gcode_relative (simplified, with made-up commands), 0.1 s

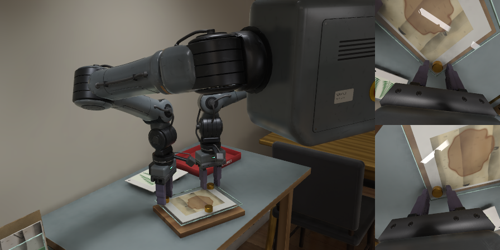R 454 1 59, 0 0 -100, 3 100 0, 42. L 446 178 58, 0 0 -100, -66 75 0, 42. Base. Camera -587 641 682, 84 -45 -32, -47 -88 -1

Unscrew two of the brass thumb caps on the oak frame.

T2 G91 G1 X0.5 Y0.2 Z-0.3
